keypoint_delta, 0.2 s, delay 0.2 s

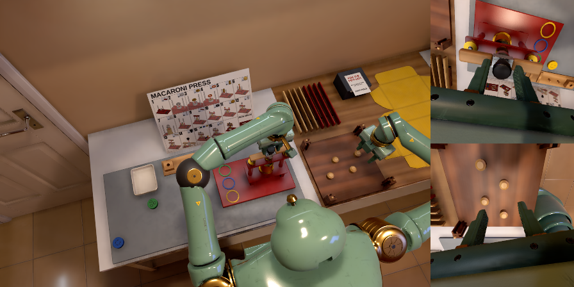R 501 1058 454, 0 100 0, 47 0 -88, 50. L 140 959 437, 0 100 0, -97 0 -25, 39. Base. Camera 1240, -5 90 43, 100 5 0

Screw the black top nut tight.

R500500500 L499499500533501463469500540 B500500500
